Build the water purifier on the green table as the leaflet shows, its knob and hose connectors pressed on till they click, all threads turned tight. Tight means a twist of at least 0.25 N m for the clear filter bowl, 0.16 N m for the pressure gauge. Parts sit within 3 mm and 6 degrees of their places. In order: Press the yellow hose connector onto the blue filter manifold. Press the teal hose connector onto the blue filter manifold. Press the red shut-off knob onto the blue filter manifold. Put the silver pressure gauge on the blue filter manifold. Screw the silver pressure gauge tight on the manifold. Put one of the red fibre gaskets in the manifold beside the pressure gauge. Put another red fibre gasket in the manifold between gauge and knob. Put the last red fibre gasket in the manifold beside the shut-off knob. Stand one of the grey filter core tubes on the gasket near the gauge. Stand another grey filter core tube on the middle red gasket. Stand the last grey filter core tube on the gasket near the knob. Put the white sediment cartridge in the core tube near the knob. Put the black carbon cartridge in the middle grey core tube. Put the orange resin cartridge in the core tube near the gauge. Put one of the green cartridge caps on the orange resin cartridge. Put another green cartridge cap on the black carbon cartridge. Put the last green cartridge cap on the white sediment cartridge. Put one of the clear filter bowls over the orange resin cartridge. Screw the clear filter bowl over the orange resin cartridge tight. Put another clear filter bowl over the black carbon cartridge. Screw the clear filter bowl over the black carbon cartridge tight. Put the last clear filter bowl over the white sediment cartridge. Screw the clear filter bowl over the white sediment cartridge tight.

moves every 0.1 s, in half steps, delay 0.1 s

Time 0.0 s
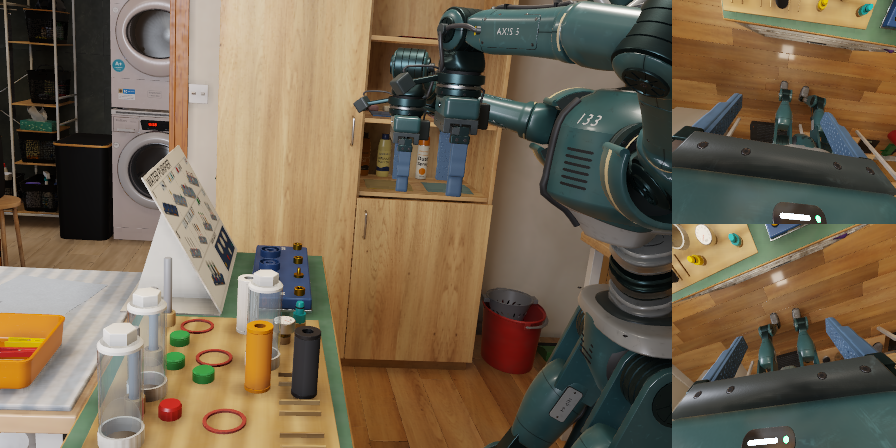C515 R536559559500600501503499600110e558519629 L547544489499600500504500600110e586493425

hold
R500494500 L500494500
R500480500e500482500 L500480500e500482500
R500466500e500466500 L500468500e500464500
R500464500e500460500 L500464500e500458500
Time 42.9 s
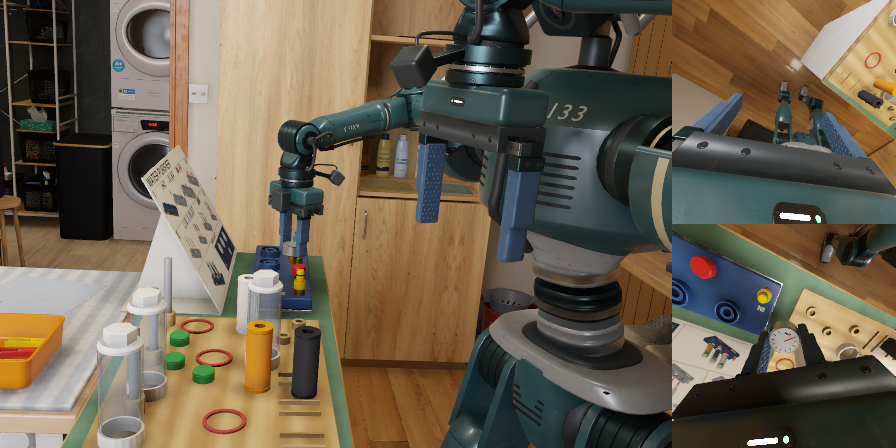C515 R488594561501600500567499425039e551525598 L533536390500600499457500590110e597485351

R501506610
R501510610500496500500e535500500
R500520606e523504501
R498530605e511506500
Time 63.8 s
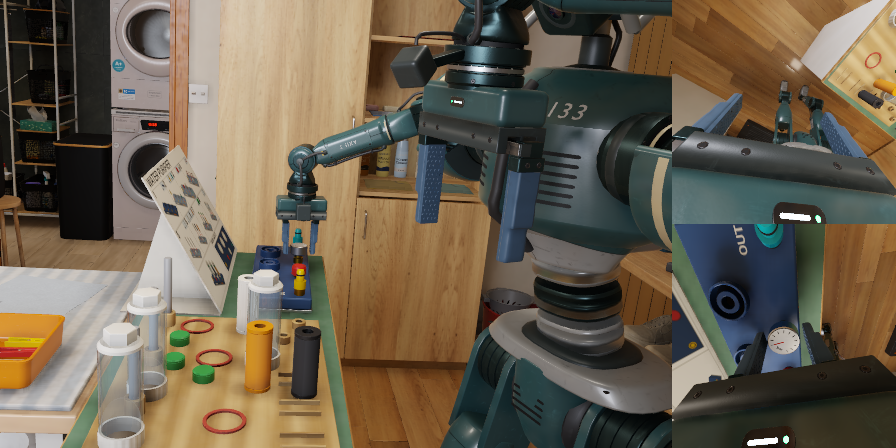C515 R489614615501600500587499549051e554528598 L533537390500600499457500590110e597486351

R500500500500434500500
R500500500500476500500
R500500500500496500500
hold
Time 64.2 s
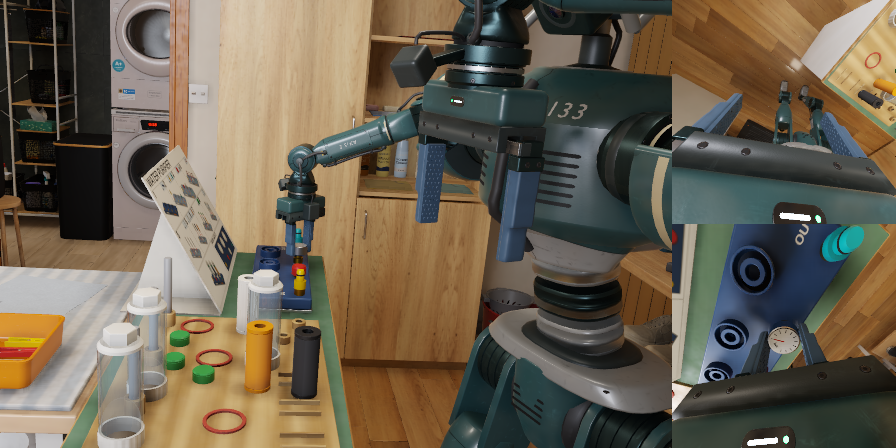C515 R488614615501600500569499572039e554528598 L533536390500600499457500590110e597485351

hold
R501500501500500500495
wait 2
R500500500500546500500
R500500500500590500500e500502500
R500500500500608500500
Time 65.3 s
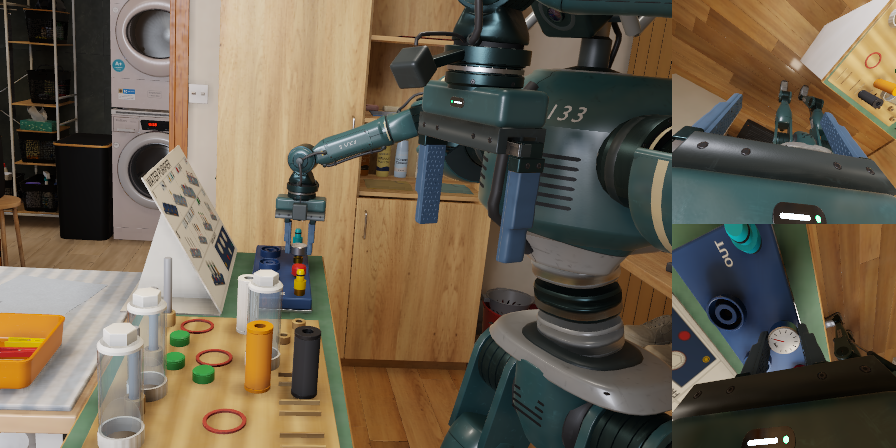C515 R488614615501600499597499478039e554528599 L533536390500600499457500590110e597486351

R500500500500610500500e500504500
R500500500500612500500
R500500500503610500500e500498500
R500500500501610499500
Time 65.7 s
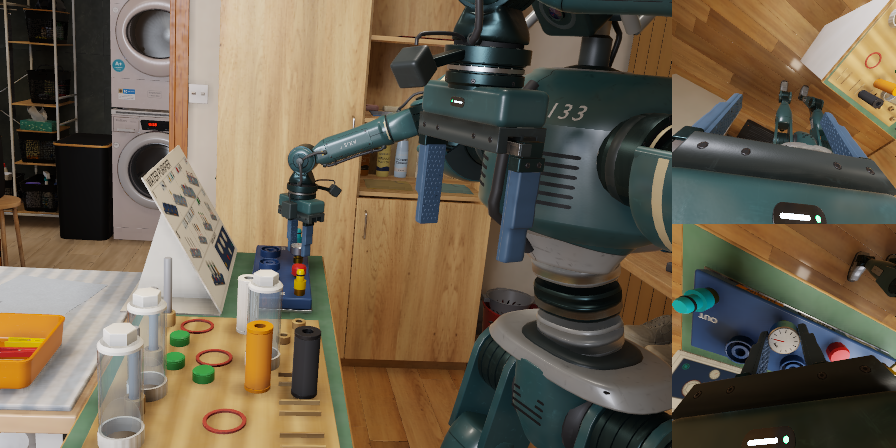C515 R489614615501600499551499414039e554528599 L533537390500600499457500590110e597486351

R500500500500610500500e500502500
R500500500503612500500
R500500500501612499500e497502500
R500500500500610500500
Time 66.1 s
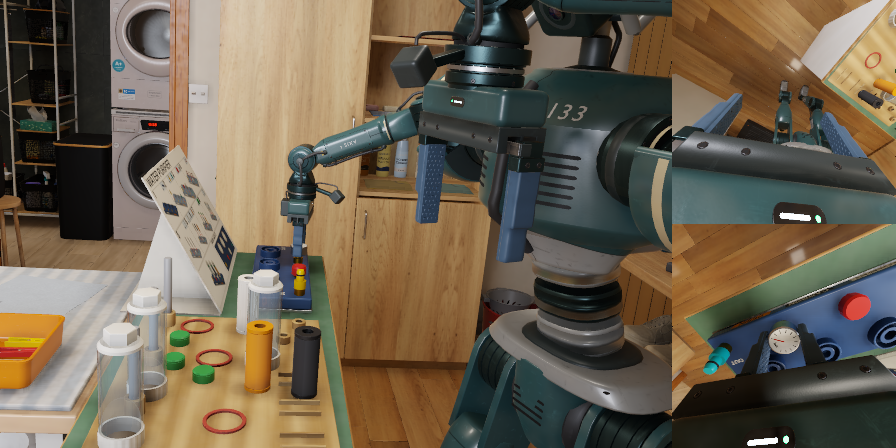C515 R489614615501600499463500407039e554528599 L533536390500600499457500590110e597485351

R501500501503610500500e503500500
R501500501501612499500
R501500501501610499500
R501500501501610499500e497498500
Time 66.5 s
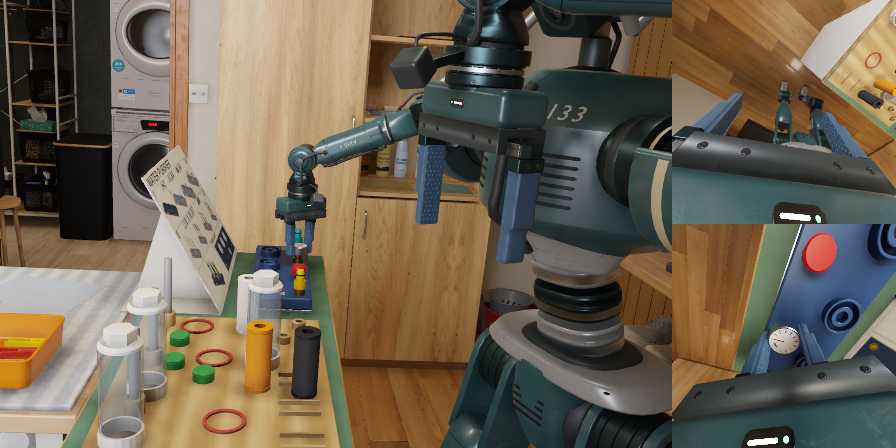C515 R489614614501600499407500463039e554527599 L533536390500600499457500590110e597486351

R501500501501608499500
R501500501501590499500
R501500501501572499500e497500500
R501500501500562500500
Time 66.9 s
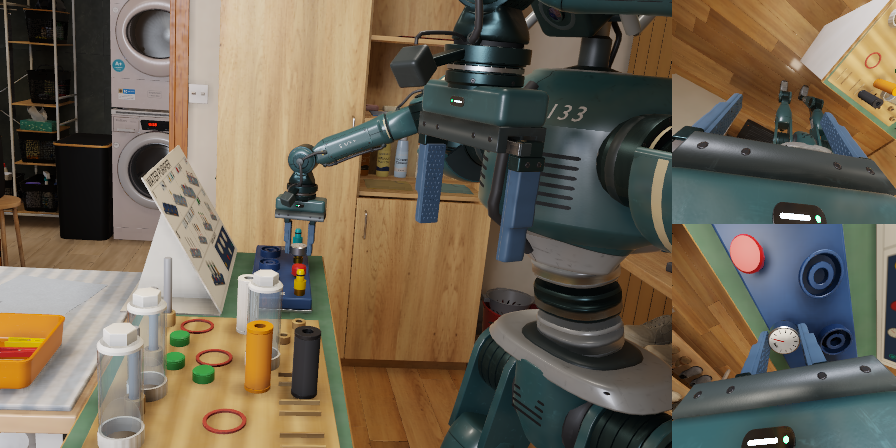C515 R488614615501600500404501526040e554527599 L533536390500600499457500590110e597486351

R500500500500560500500
R500500500500560500500
R500500500500556500500e500502500
R500500500500536500500
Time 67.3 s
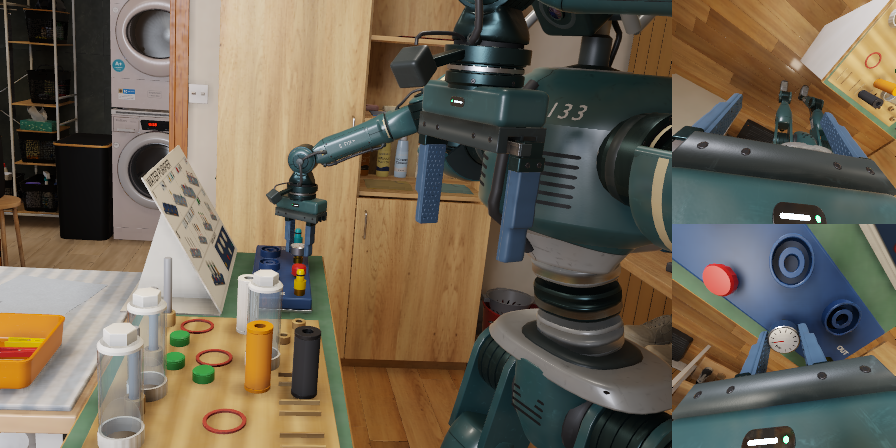C515 R489614615501600500419501559040e554527599 L533536390500600499457500590110e597485351

R500500500500518500500
hold
hold
R500500500500502500512
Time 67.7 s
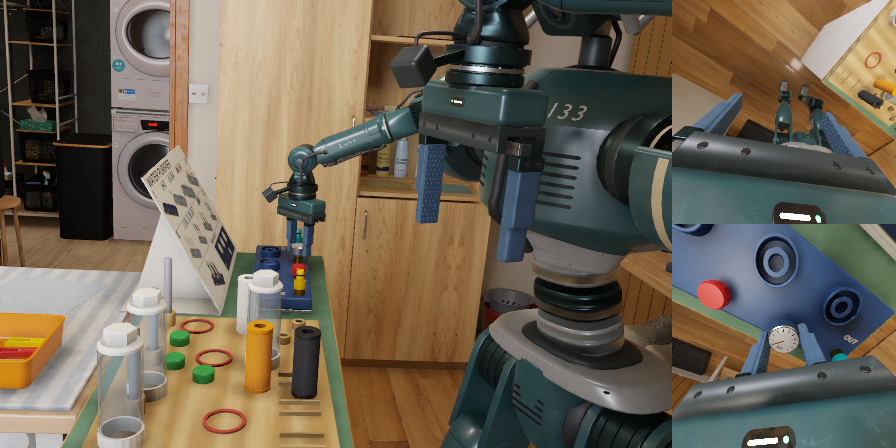C515 R489614615501600500426501567039e554527599 L533536390500600499457500590110e597486351

hold
hold
hold
R500498500
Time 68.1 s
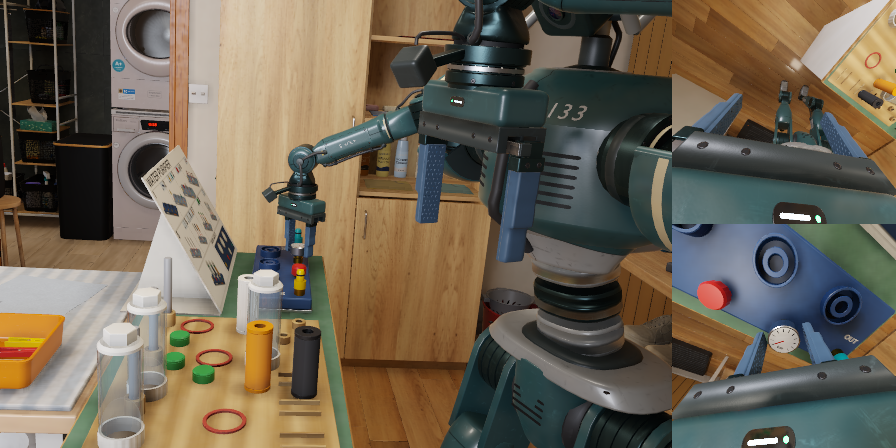C515 R489614615501600500426501568051e554527599 L533536390500600499457500590110e597485351

R499486499
R497472497500496500500
R497458481500494500500
R496448460500490500500e520490501
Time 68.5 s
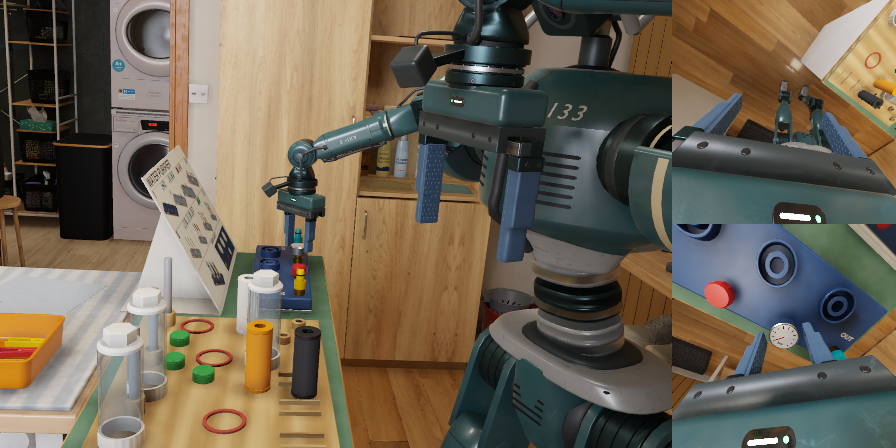C515 R488607612501600500424501565051e556525599 L533536390500600499457500590110e597485351

R494452432500486500500e515492502
R491464410500482500500e510494502
R490472398499478499500e499496501
R490476398499474499503
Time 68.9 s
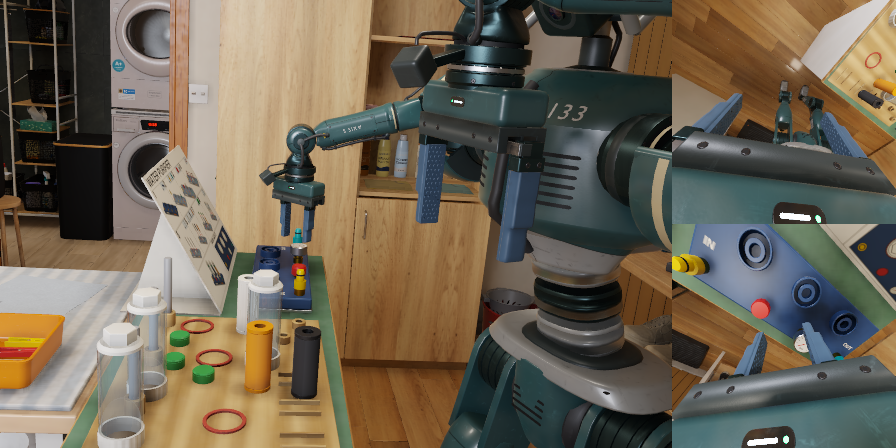C515 R486599593501600500416501554051e558524599 L533536390500600499457500590110e597485351

R490480398500474500500
R490480395500472500506
R492478396499472499500e467506500
R490478398499472499504
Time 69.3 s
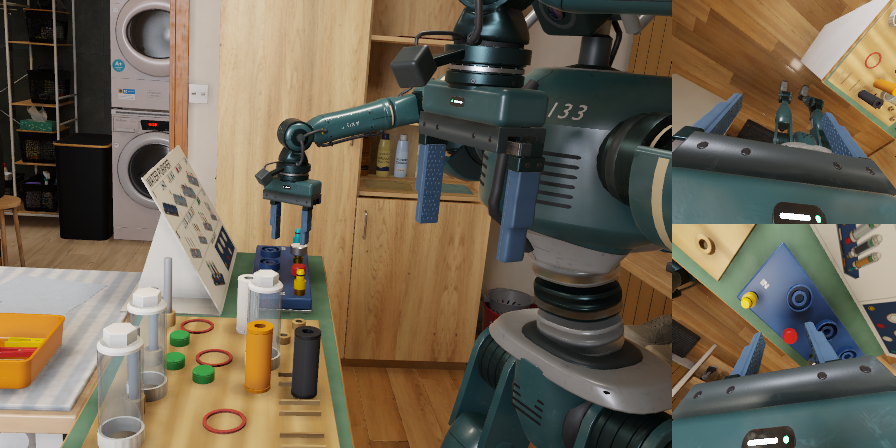C515 R485595574501600501407501538057e552523599 L533536390500600499457500590110e597485351

R490478398500470500500
R490478398500470500503
R490478398497470500500
R490480398499470499504
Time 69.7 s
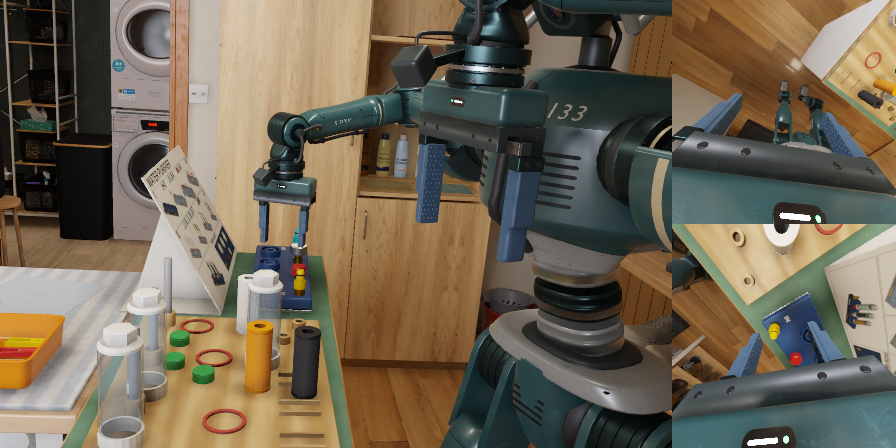C515 R482590549501600501401501514068e540523597 L533536390500600499457500590110e597486351

R490478395499468499500
R492478396499468499504
R490478398499468501500
R490478398499468501500
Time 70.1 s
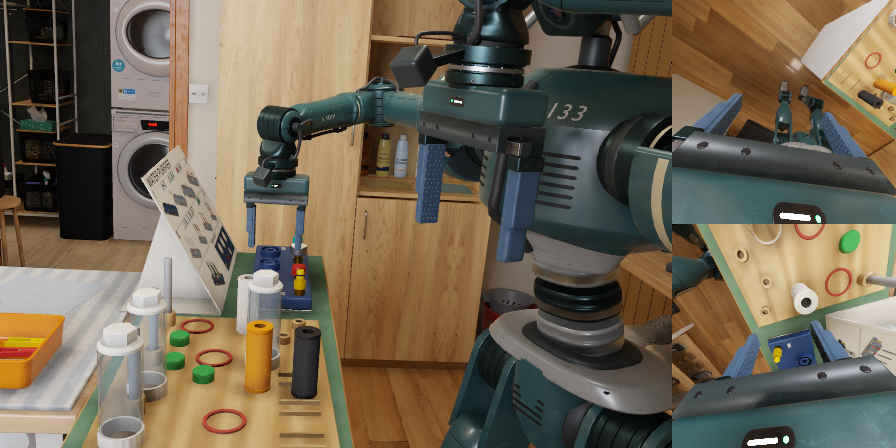C515 R480585527501600501401501489072e522524591 L533536390500600499457501590110e597486351

R489478396500468500500
R489480396500470500500
R492484396499470499500e415492431 Le500500500
R492488396499470499500
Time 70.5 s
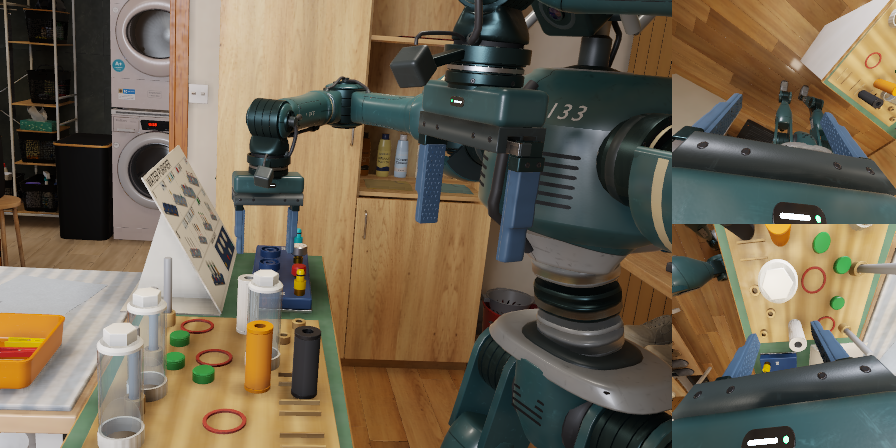C515 R479582508501600501405502470072e503524578 L533536390500600499457501590110e597486351

R489492396499470501500
R490498395499470501500
R490500395500472500500
R489500393499472499500
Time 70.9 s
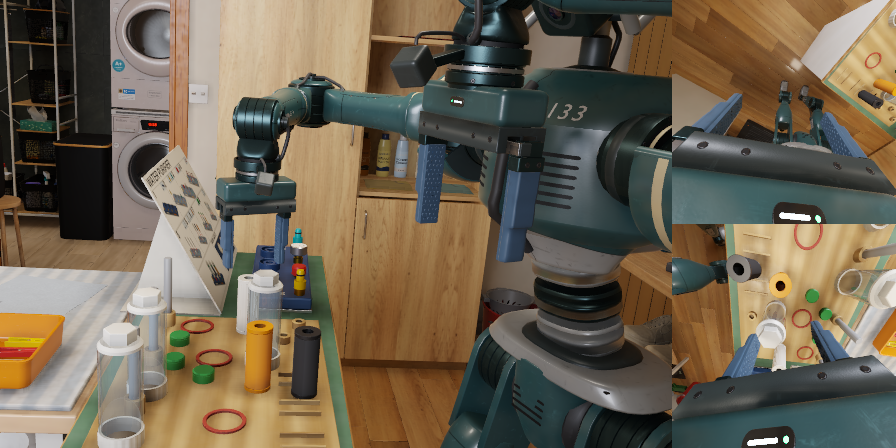C515 R476581486501600502414502450072e488524559 L533536390500600499457501590110e597485351

R490500395497474500500
R490502395499476501500e466494401
R490512398499476501500
R490528406499480501500
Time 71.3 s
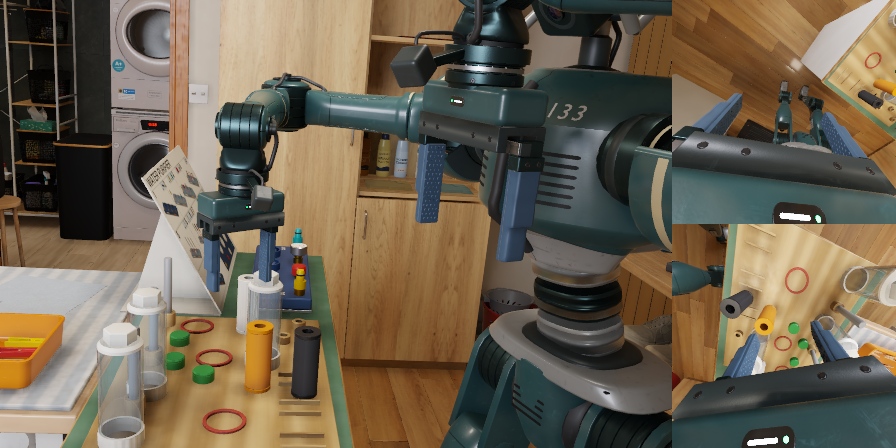C515 R474582463501600501425501434072e480523537 L533536390500600499457501590110e597485351

R494560435500486500500
R499588466
R499604490499498501500
R499604499
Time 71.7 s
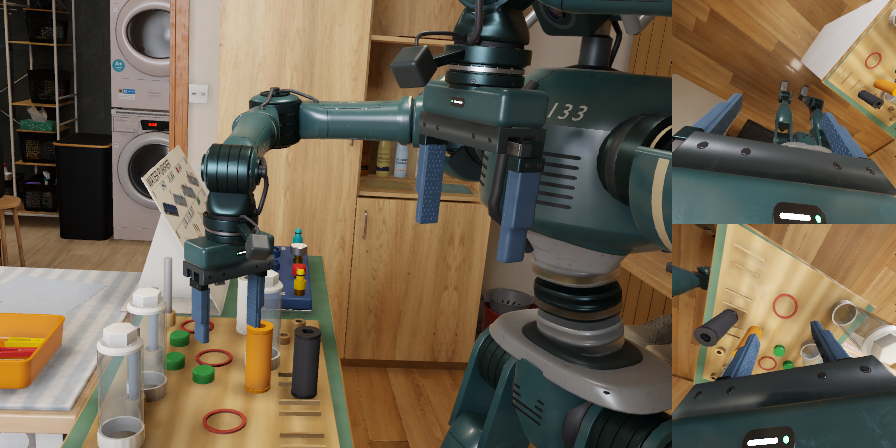C515 R473601454501600501429501429072e479532527 L533536390500600499457500590110e597485351

R499594501
R501580501
R501556501
R500536500
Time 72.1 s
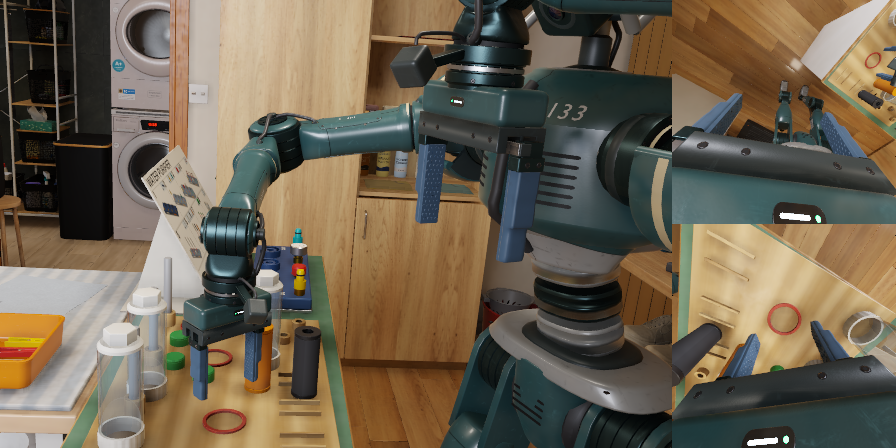C515 R473616454501600501429501430072e480540525 L533536390500600499457500590110e597485351

R500518500
hold
hold
hold
R499512501
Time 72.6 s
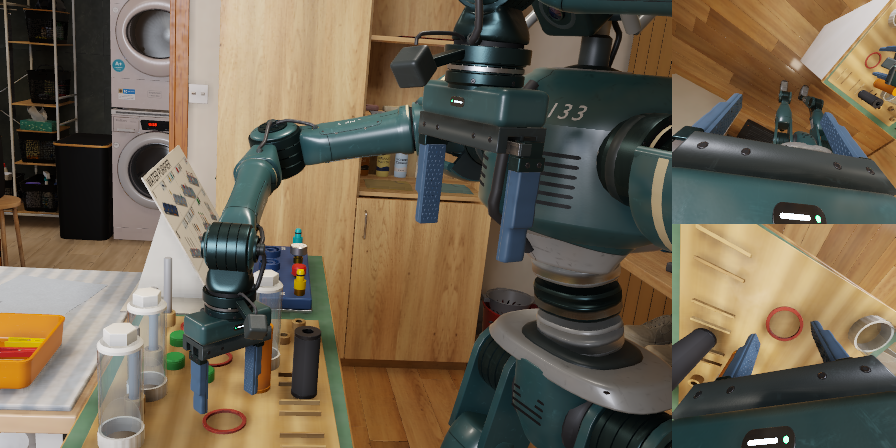C515 R473618454500600501429501430072e480541525 L533536390500600499457500590110e597485351

R499524501
R499534501
R500534500
R500526500
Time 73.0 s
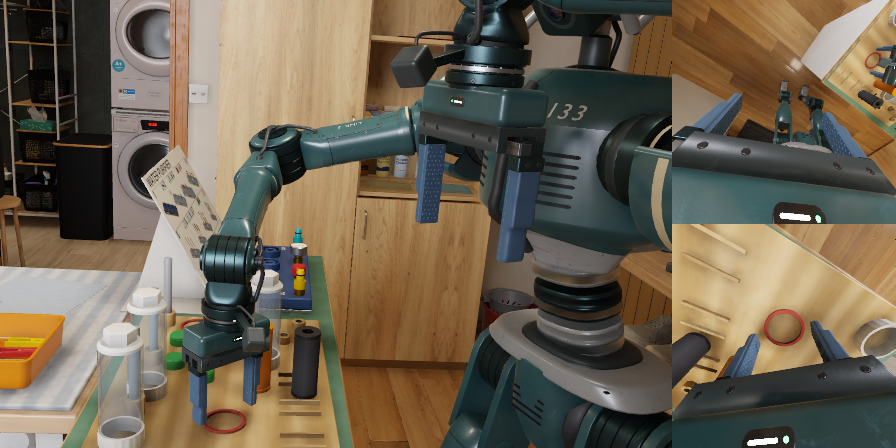C515 R473624454501600501429501430072e481544524 L533536390500600499457500590110e597485351

R500516500
R500506500
R500502500
R500500500500500500479
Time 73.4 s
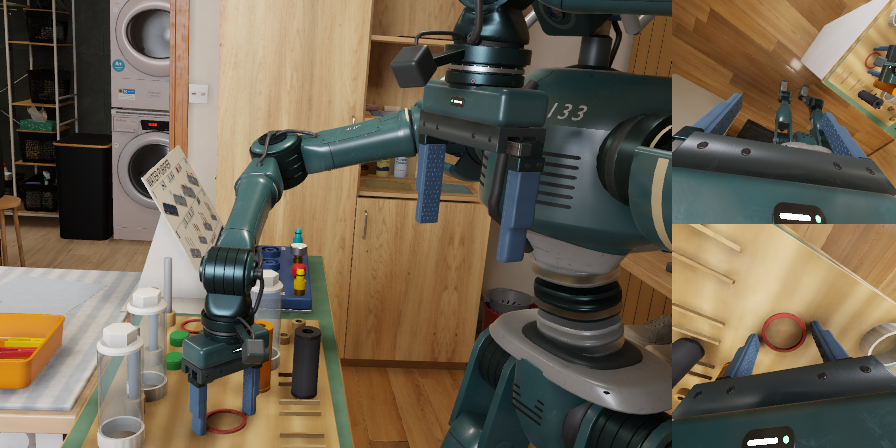C515 R473626454501600501429501430072e481545524 L533536390500600499457500590110e597485351

hold
hold
hold
hold
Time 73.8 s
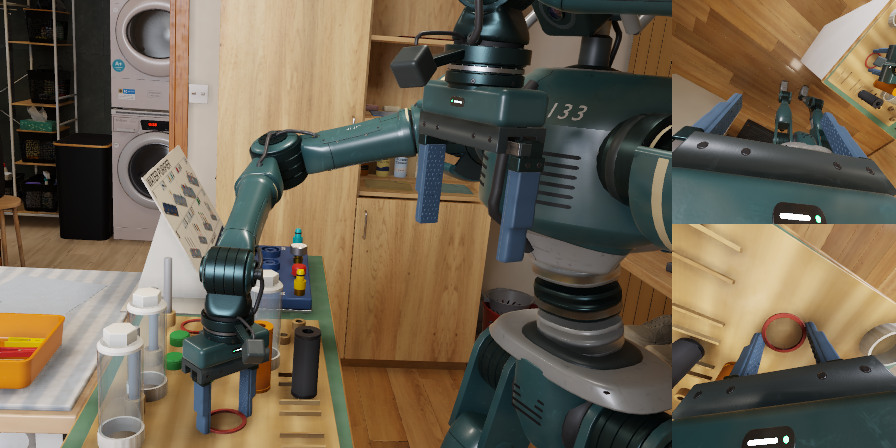C515 R473626454501600501429501430058e481545524 L533536390500600499457500590110e597485351

hold
R500500500500500500491
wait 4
R500486500e496486501
R500468500
R500442500
R500424500
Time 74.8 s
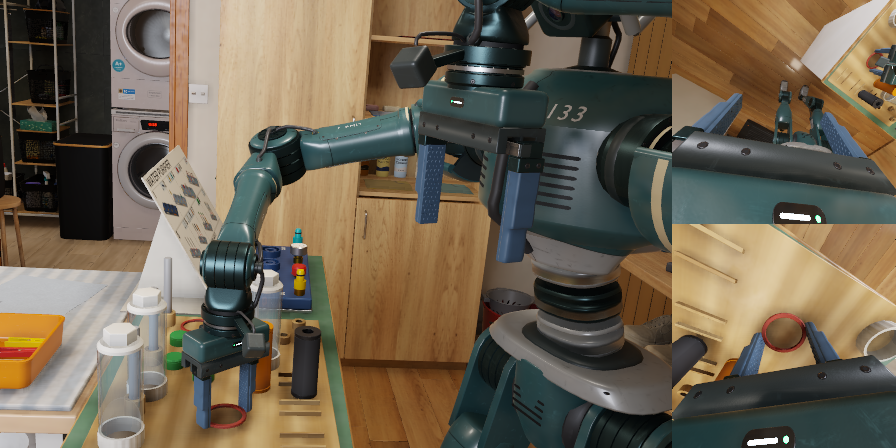C515 R473619454500600501429501430058e480541525 L533536390500600499457500590110e597486351

R500400500
R499382501
R498372504
R499374514501496499500
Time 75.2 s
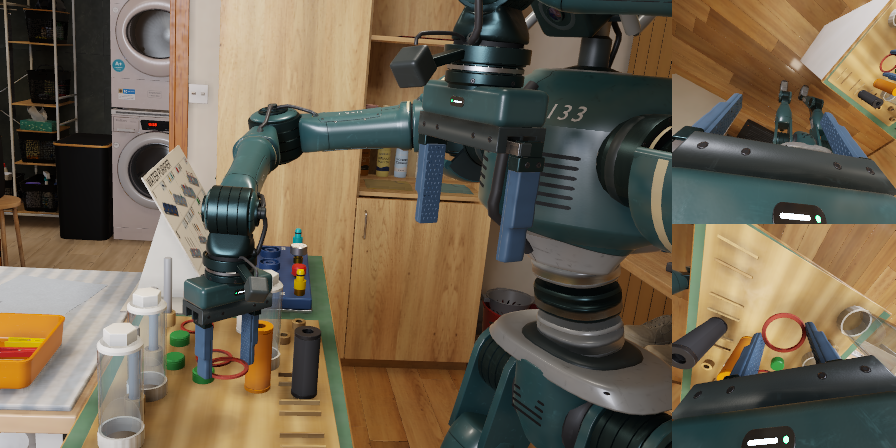C515 R473595455500600500429500430058e479530528 L533536390500600499457500590110e597486351

R499402552501482499500
R499438593500470500500e517464593 Le501500499
R499472623499460499500
R499492632500454497500
